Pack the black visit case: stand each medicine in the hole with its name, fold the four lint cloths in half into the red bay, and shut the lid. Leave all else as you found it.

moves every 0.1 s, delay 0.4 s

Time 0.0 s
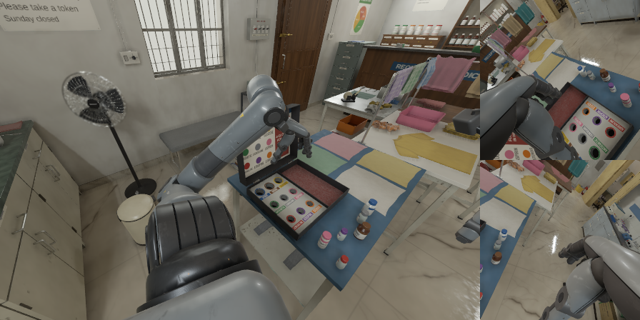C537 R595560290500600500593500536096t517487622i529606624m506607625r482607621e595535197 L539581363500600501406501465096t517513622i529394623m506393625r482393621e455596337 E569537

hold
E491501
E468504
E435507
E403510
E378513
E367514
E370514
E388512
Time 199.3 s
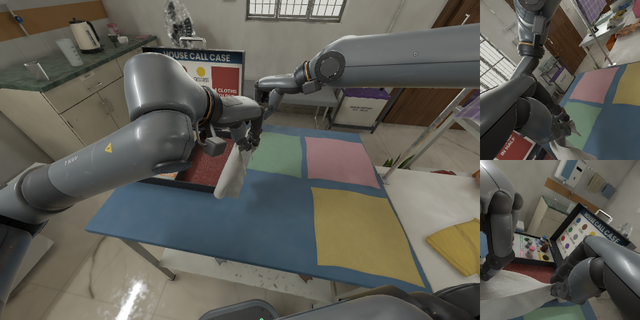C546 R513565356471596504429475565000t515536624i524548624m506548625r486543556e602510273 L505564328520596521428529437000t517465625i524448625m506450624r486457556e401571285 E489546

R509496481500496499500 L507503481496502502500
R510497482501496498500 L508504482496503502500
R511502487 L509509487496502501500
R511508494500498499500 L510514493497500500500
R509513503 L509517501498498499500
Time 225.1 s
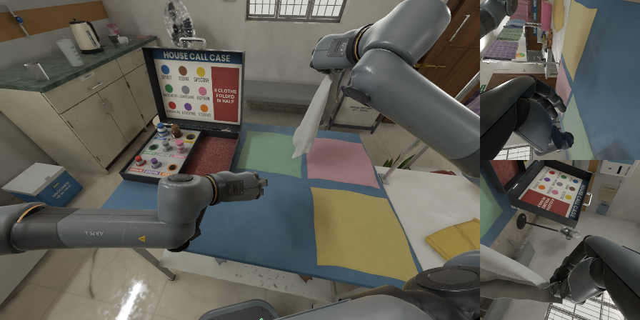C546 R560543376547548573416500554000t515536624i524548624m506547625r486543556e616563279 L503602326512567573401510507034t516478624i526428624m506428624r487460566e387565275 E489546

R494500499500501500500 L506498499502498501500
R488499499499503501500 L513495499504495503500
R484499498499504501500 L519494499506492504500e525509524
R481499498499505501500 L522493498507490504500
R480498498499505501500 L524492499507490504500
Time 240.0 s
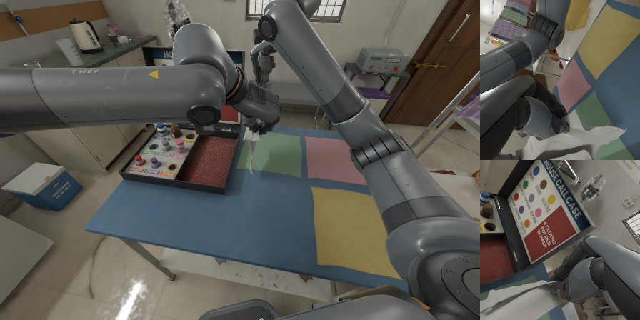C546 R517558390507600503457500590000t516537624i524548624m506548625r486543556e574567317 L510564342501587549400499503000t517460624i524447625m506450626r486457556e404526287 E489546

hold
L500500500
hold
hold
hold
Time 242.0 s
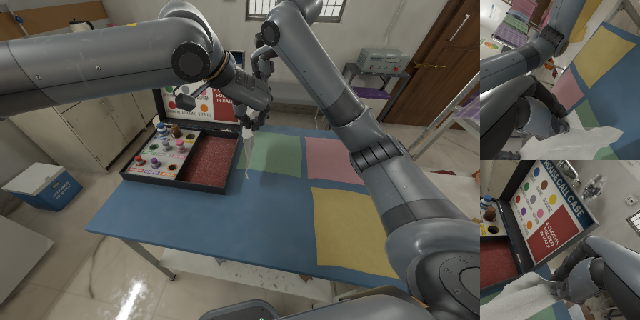C546 R516561390503600501457500590000t516537624i524548624m506548625r486543556e574569316 L506561341503593538400500508000t517460624i524447625m506450626r486457556e403526286 E489546

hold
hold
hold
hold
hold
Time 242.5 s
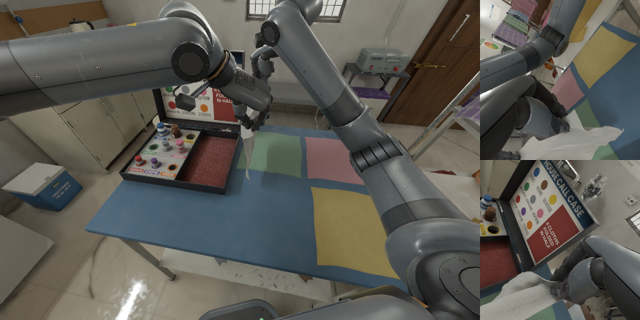C546 R516561390503600501457500590000t516537624i524548624m506548625r486543556e574569316 L506561341503593538400500508000t517460624i524447625m506450626r486457556e403526286 E489546

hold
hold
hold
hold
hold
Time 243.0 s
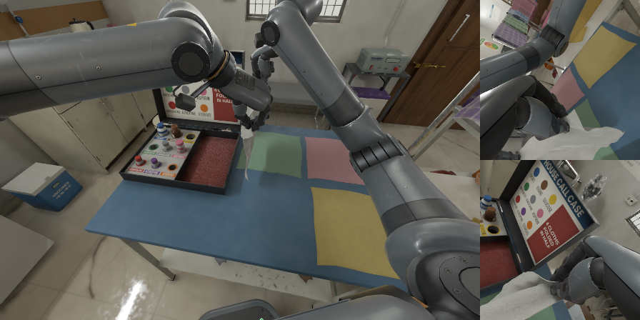C546 R516561390503600501457500590000t516537624i524548624m506548625r486543556e574569316 L506561341503593538400500508000t517460624i524447625m506450626r486457556e403526286 E489546

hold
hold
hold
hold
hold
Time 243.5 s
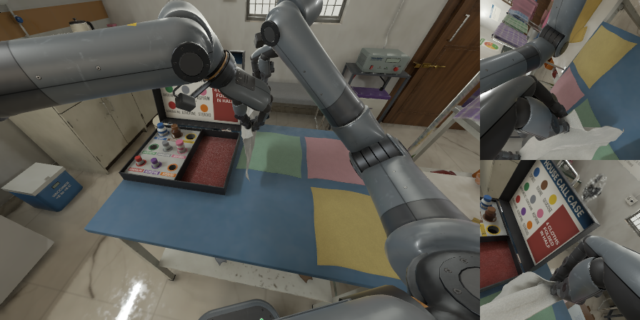C546 R516561390503600501457500590000t516537624i524548624m506548625r486543556e574569316 L506561341503593538400500508000t517460624i524447625m506450626r486457556e403526286 E489546

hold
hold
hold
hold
R500502501500503501500 L500501501
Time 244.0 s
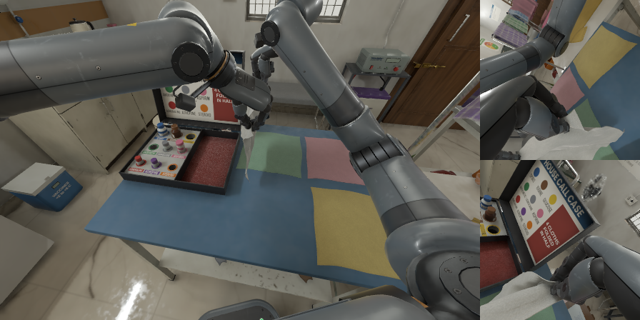C546 R516561390503600501457500590000t516537624i524548624m506548625r486543556e574569316 L506561341503593538400500508000t517460624i524447625m506450626r486457556e403526286 E489546

R501504503500506503500 L500502501499500500500
R501507504500508504500 L500503502
R501508505499509504500 L500503503499500500500
R501508505499510504500 L500504503
R501507505500510504500 L500504502499501499500
R501508505500510505500 L500504502
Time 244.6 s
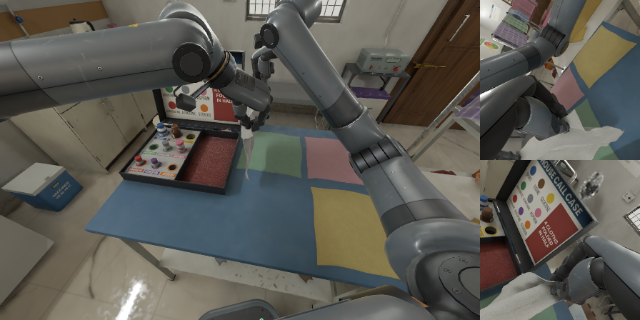C546 R516562390501600501461499592000t516537624i524548624m506548625r486543556e574570316 L506561342503593537400500508000t517460624i524447625m506450626r486457556e403526286 E489546

R501508505499511505500 L500503503499500499500
R501508506499511504500e501502499 L500504503
R501508505500510504500e502503498 L500504502499500500500
R502505504500507503500 L500503501499500500500
R501504502500504502500 L500501501
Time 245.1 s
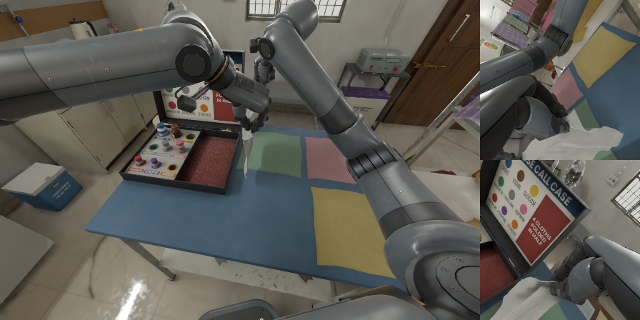C546 R517566393493600501480498598000t516537624i524548624m506547625r486543556e574574315 L506564343504593536400501509000t517460624i524447625m506450626r486457556e403528287 E489546

R500502502500503501500 L500500500
R500500501
hold
hold
hold
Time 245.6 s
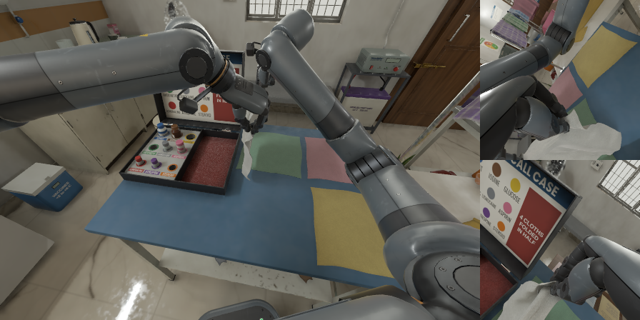C546 R517570395487599501495498600000t516537624i524548624m506547625r486543556e574576314 L506566345505594534400502509000t517460624i524447625m506450626r486457556e404529288 E489546

hold
hold
hold
hold
hold
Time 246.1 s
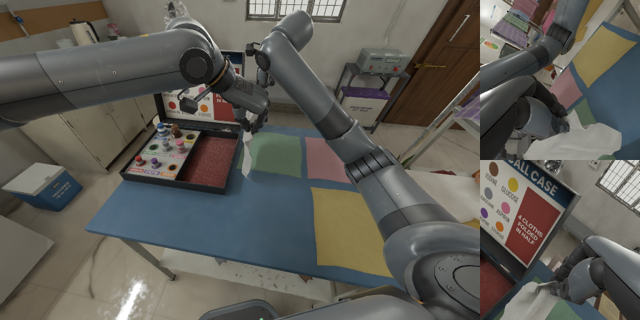C546 R517570395486599501497498600000t516537624i524548624m506547625r486543556e573576315 L506566345505594534400502509000t517460624i524447625m506450626r486457556e404529288 E489546

hold
hold
hold
hold
R496498500 L496497499
R492495500 L492494500
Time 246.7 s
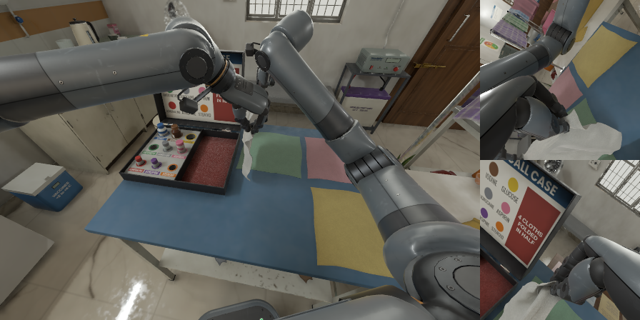C546 R517570395486599501497498600000t516537624i524548624m506547625r486543556e573576315 L506566345505594534400502509000t517460624i524447625m506450626r486457556e404529288 E489546

R488493501 L488491500
R486492501 L485489501
R484493501 L484491501
R483495502 L483494502
R482497503 L482498502
R482500503 L482499502
R481500503 L482500502
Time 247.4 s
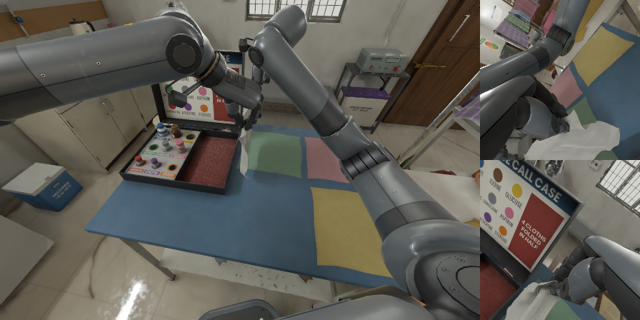C546 R512567396486599501497498600000t516537624i524548624m506547625r486543556e570574316 L501562345505594534400502509000t517460624i524447625m506450626r486457556e401529286 E489546

R482501503 L482501502e491500491
R483504503 L483504502
R485508502 L486507502
R491512502 L490512501
R494517501 L494516501
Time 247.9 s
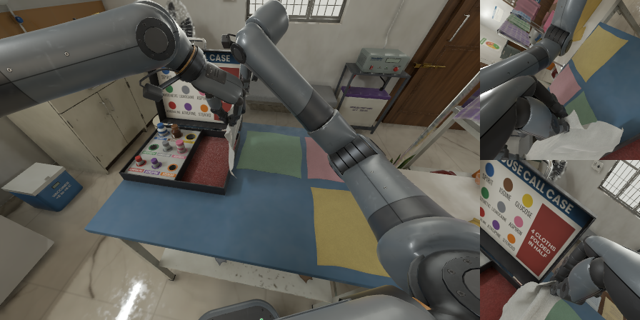C546 R502566397487599501496499600000t516537624i524548624m506547625r486543556e563571319 L492561347505594534400502509000t517460624i524447625m506450626r486457556e396530282 E489546

R495518501 L496518500
R495517501 L495517500
R493516502 L492516500
R490515502 L490515501
R489515502 L489515501e494503494
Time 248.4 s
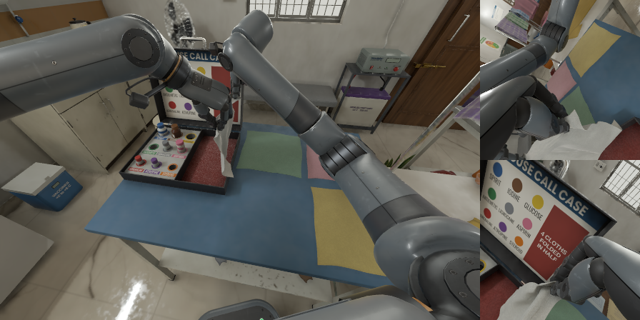C546 R495571398487599501497499600000t516537624i524548624m506547625r486543556e559572319 L485566348505594534400502509000t517460624i524447625m506450626r486457556e392532279 E489546

R490514502 L490514501
R492511501 L492510500
R495507501 L495507500
R498503501 L498503499
hold
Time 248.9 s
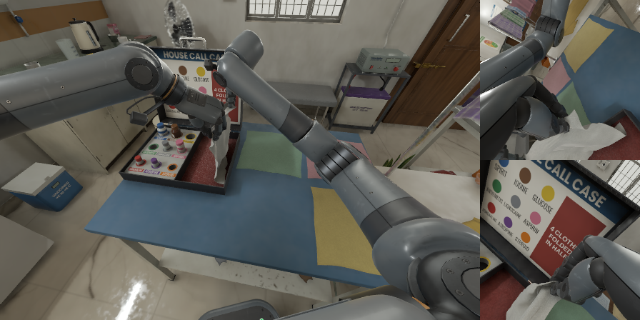C546 R491580399487599501497498600000t516537624i524548624m506547625r486543556e557576318 L480575349505594534400502508000t517460624i524447625m506450626r486457556e389536277 E489546

hold
hold
hold
hold
hold
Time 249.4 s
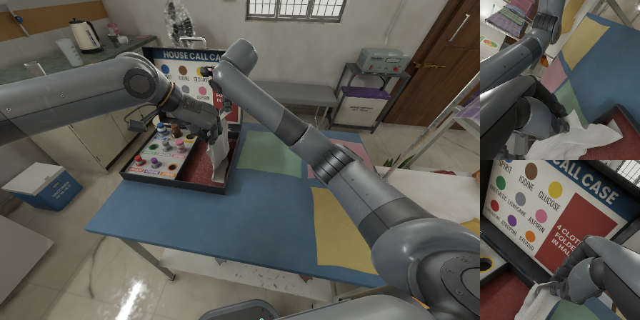C546 R488584400487599501496498600000t516537624i524548624m506547625r486543556e555577318 L477578349505594534400502509000t517460624i524447625m506450626r486457556e388537276 E489546

hold
hold
hold
hold
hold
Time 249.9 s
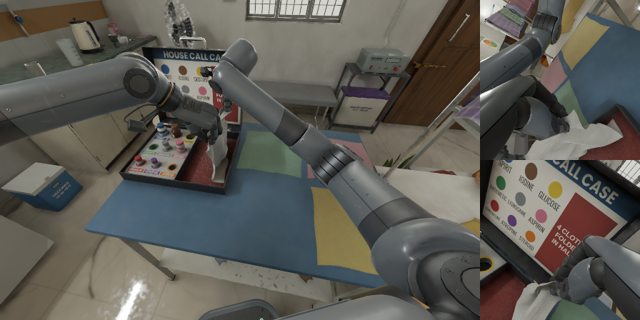C546 R488584400487599501496498600000t516537624i524548624m506547625r486543556e555577318 L477578349504594534400502509000t517460624i524447625m506450626r486457556e388537276 E489546

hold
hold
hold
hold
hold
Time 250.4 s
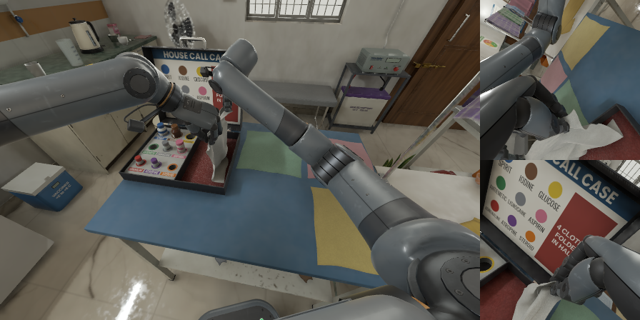C546 R488584400487599501496498600000t516537624i524548624m506547625r486543556e555577318 L477578349504594534400502509000t517460624i524447625m506450626r486457556e388537276 E489546

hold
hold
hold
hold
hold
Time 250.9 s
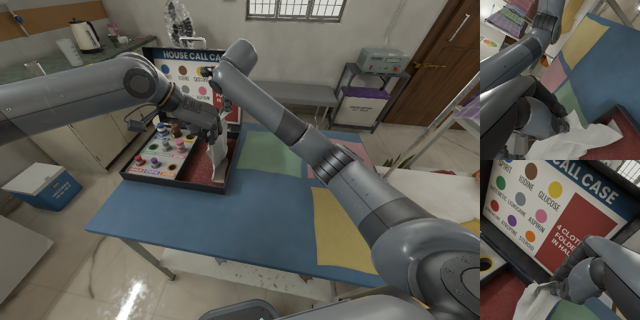C546 R488584400487599501496498600000t516537624i524548624m506547625r486543556e555577318 L477578349504594534400502509000t517460624i524447625m506450626r486457556e388537276 E489546

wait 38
R497502500 L497502500
R494505501 L493505500
R490507502 L490507501
R488508502 L489509501
R488509502 L488509501
R488510502 L488510501
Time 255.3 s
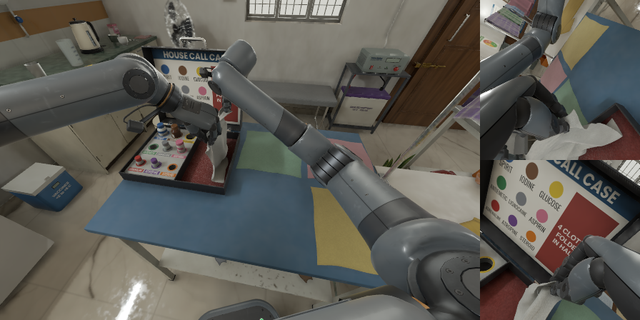C546 R487585400487599501497498600000t516537624i524548624m506547625r486543556e555577318 L476579349504594534400502509000t517460624i524447625m506450626r486457556e388537276 E489546

R488510502 L488510501
R488509502 L487509501
R488509502 L487509501
R487510502 L488509501
R487510501 L488510501
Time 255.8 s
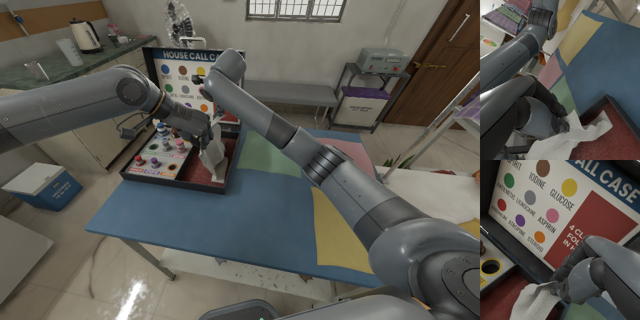C546 R481590401487599501497499600000t516537624i524548624m506547625r486543556e550578318 L470584350504594534400502509000t517460624i524447625m506450626r486457556e385540273 E489546

R489510501 L489509501
R492507502 L491507500
R494504501 L494504500
L497502500
R500500500
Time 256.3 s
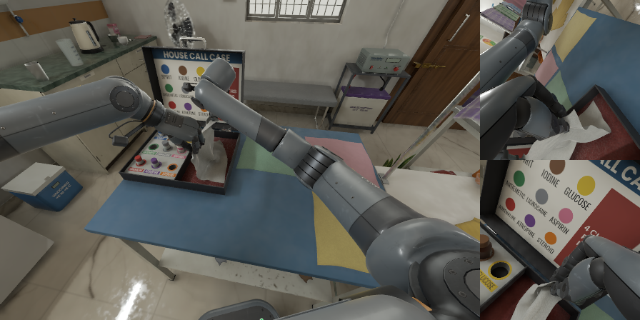C546 R474595401487599501497499600000t516537624i524548624m506547625r486543556e545578318 L463590351504594534400502509000t517460624i524447625m506450626r486457556e383543270 E489546

hold
hold
L500499499500500499500
hold
hold
hold
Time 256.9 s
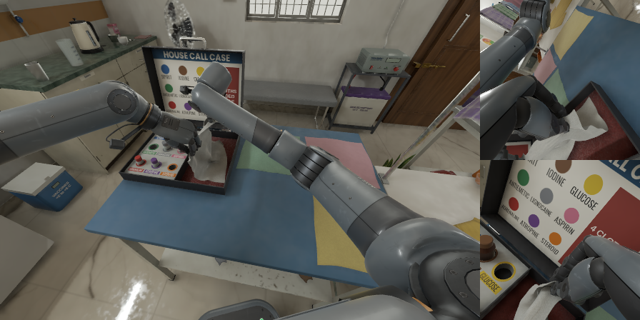C546 R472597402487599501497498600000t516537624i524548624m506547625r486543556e543578317 L461592351504594534400502509000t517460624i524447625m506450626r486457556e382544269 E489546

L501500500
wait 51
R504497500 L502497499e501495501
R509494499 L505495499
R513492498 L508493499
R516492498 L509492498
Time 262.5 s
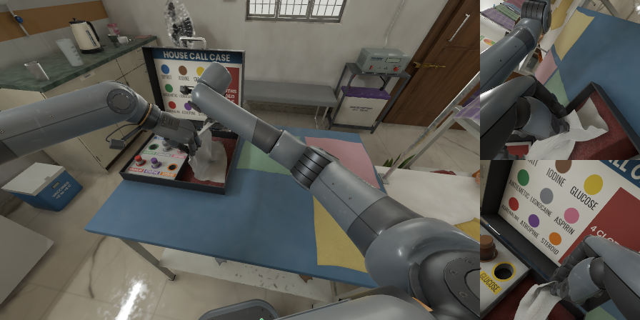C546 R472597402487599501497498600000t516537624i524548624m506547625r486543556e543578317 L461592351505594534400502509000t517460624i524447625m506450626r486457556e382544269 E489546

R516490498500501500500e515498502 L509491499
R516489498e515497502 L509491499
R516489498e512500500 L509490499
R516490497 L510490498
R517490497500501500500 L510491498
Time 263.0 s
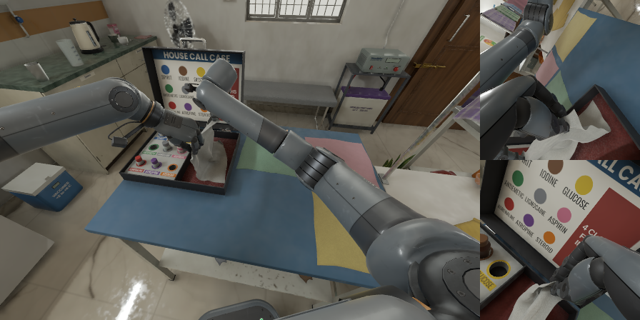C546 R476594401487599501497498600000t516537624i524548624m506547625r486543556e547579317 L464589351505594534400502509000t517460624i524447625m506450626r486457556e383542270 E489546

R517490498 L509491499
R516490498499501500500 L509491499
R516490498499501500500 L510491499
R516490498 L511489498
R517490497500501500500 L512488498
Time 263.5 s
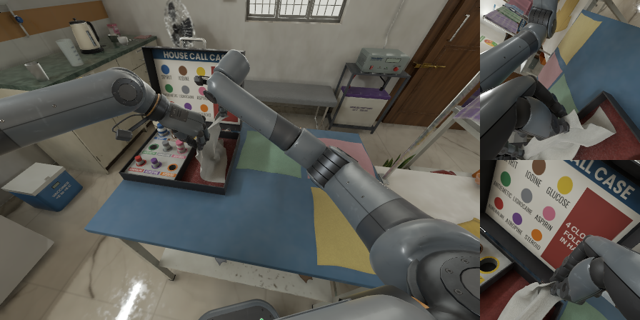C546 R485589400486599502498498600000t516537624i524548624m506547625r486543556e554579317 L469584351505594534400502508000t517460624i524447625m506450626r486457556e384541272 E489546

R517490498 L513488498500500501500
R517490498 L513488499
R517491498 L511489500
R517491498 L509491500e505493504
R517491498 L508492500
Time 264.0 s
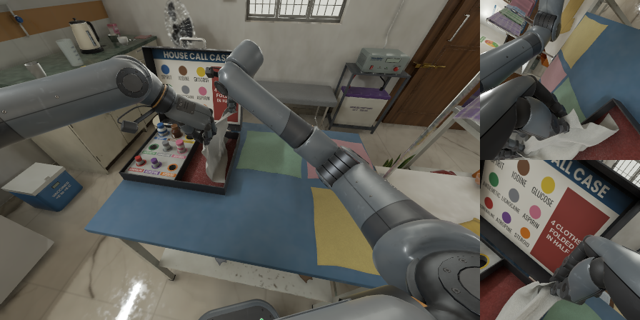C546 R493583398486599501500498600000t516537624i524548624m506547625r486543556e559578317 L474579350505594534400503509000t517460624i524447625m506450626r486457556e387539275 E489546

R517492497 L509492499
R515499497 L509493499
R512505497 L507495500
R507512497
R501516497 L500501499
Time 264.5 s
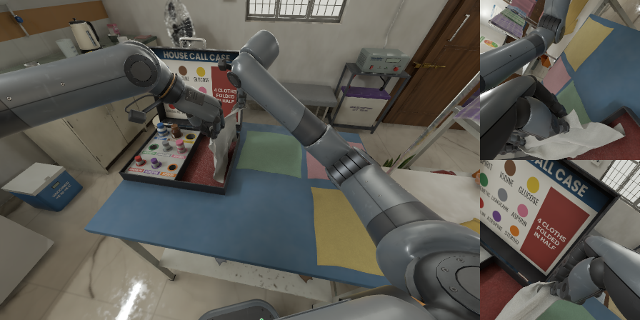C546 R502578397486599502500498600000t516537624i524548624m506547625r486543556e564578316 L480574350505594534400502509000t517460624i524447625m506449626r486457556e390536278 E489546

R497518498 L496505500
R494517500 L493508500
R492515501 L491510501
R489514502 L489510501m500511494
R488513502e495501501 L488510501
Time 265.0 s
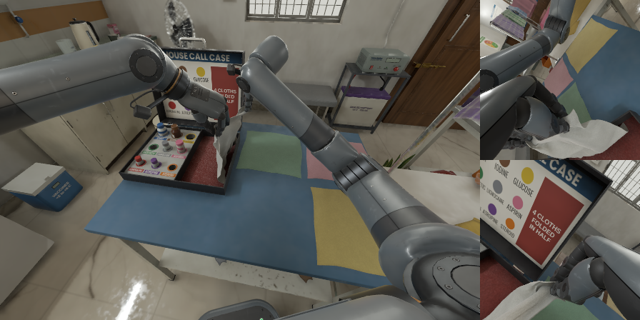C546 R506582395486599501500499600000t516537624i524548624m506547625r486543556e568582314 L483572350505594534400502509000t517459624i524447625m506449626r486457556e391535279 E489546

R488512502 L489510501
R491509502 L491508500
R494506502 L494504500
R498503501 L498501500
L499500499
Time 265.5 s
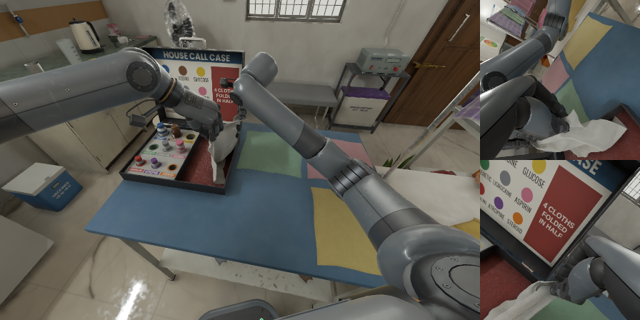C546 R501590396486599501500499600000t516537624i524548624m506547625r486543556e566584313 L478577351505594534400502509000t517459624i524447625m506449626r486457556e389538277 E489546

R501501500
hold
hold
hold
R503494501 L501495499
